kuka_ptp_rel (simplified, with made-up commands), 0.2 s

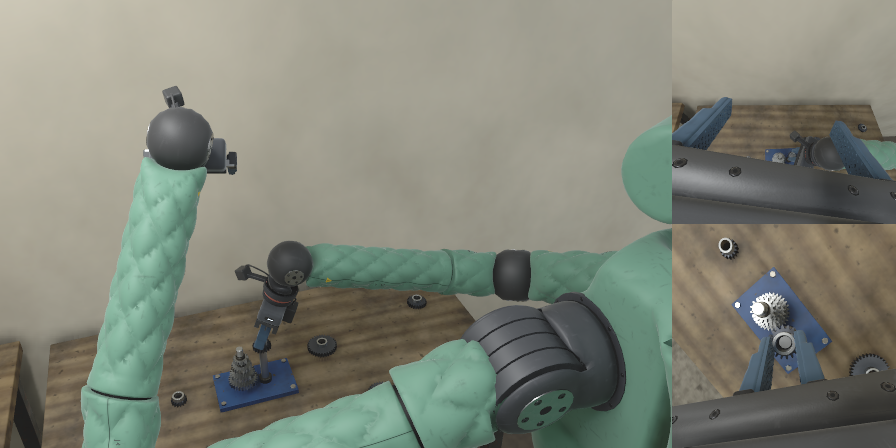R joints 62 -16 -75 81 -130 88 24, 601 501 952, 15 31 -94, 90 -44 0, 24. L joints 9 71 41 126 -98 91 13, 562 587 1381, 80 -11 -59, -20 -98 -8, 110. Torso joints 712. Camera -438 647 1852, 82 -25 -52, -30 -95 -2

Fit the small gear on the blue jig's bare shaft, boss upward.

R: PTP_REL {A1 -0.50, A2 0.15, A3 -0.55, A4 -0.30, A5 -0.34, A6 -0.73, A7 -0.13}
R: GRIP(12.7)
